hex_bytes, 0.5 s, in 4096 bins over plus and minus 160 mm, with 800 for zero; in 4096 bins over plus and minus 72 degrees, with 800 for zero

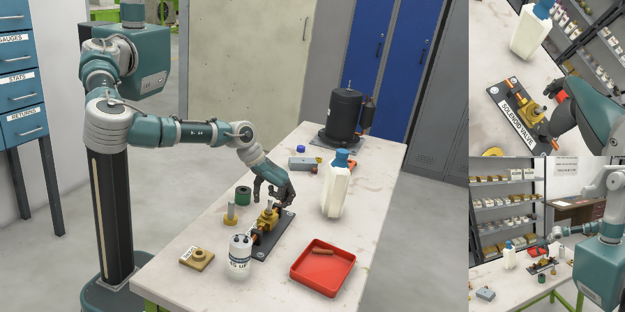R 141 577 905, 0 100 1, 100 0 -9, 60, tips 15 8 125, 24 83 126, 7 83 126, -10 41 62, -22 39 57. Base. Camera 1525, 3 44 90, 100 -7 0

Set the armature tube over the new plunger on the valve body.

8008017BC8018027D53D47F98117F980081C7F48008177F480180682F8067F680E800800800
